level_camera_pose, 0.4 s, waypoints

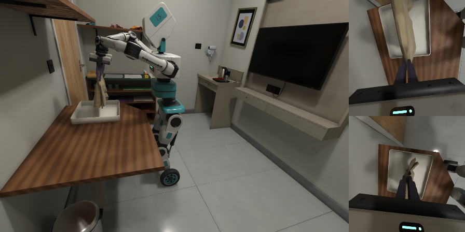R -590 287 1366, -19 98 -6, 93 20 30, 7. L -527 286 1164, -18 98 -6, 94 19 29, 6. Base. Camera 611, 3 42 91, 100 -7 0
R352572592481598494593520530007 L368572541482598494594519529006 B500500500

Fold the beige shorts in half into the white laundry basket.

R340572587472596491591529529005 L356572537472596491591529529004
